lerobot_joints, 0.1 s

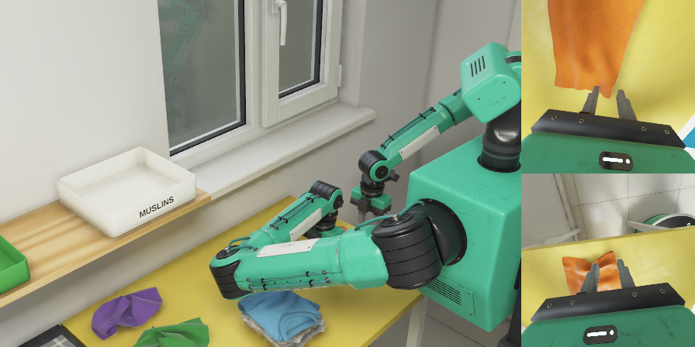R joints 94 43 -123 111 82 -61 -27, 511 -213 830, 0 1 -100, -99 -11 0, 34. L joints 62 21 -83 103 63 -92 -4, 494 8 829, 1 0 -100, -99 -10 -1, 34. Torso joints 650. Base. Camera -458 1077 1907, 65 -58 -49, -67 -75 0
{"right_j1.pos": 94.3, "right_j2.pos": 42.6, "right_j3.pos": -122.7, "right_j4.pos": 111.0, "right_j5.pos": 81.8, "right_j6.pos": -60.7, "right_j7.pos": -27.0, "right_grip.pos": 31, "left_j1.pos": 61.8, "left_j2.pos": 20.6, "left_j3.pos": -83.0, "left_j4.pos": 103.3, "left_j5.pos": 62.6, "left_j6.pos": -92.2, "left_j7.pos": -3.6, "left_grip.pos": 31, "t1.pos": 649.8, "forward.pos": 0.0, "left.pos": 0.0, "turn_left.pos": 0.0}

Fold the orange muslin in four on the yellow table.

{"right_j1.pos": 93.7, "right_j2.pos": 43.0, "right_j3.pos": -122.9, "right_j4.pos": 111.8, "right_j5.pos": 80.6, "right_j6.pos": -60.5, "right_j7.pos": -23.1, "right_grip.pos": 31, "left_j1.pos": 61.9, "left_j2.pos": 21.5, "left_j3.pos": -83.6, "left_j4.pos": 103.3, "left_j5.pos": 62.9, "left_j6.pos": -91.8, "left_j7.pos": -7.1, "left_grip.pos": 31, "t1.pos": 649.7, "forward.pos": -0.1, "left.pos": 0.1, "turn_left.pos": 0.0}
